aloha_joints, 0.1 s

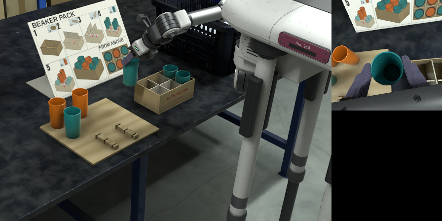R joints 61 103 -82 137 -114 73 75, 702 73 987, 64 10 -76, 15 -99 0, 54. Torso joints 610. Camera -577 1232 1842, 59 -62 -52, -70 -71 6
[1.065, 1.794, -1.436, 2.387, -1.996, 1.266, 1.307, 0.50, 0.610]

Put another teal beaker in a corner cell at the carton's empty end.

[1.178, 1.783, -1.430, 2.393, -1.999, 1.278, 1.307, 0.45, 0.610]
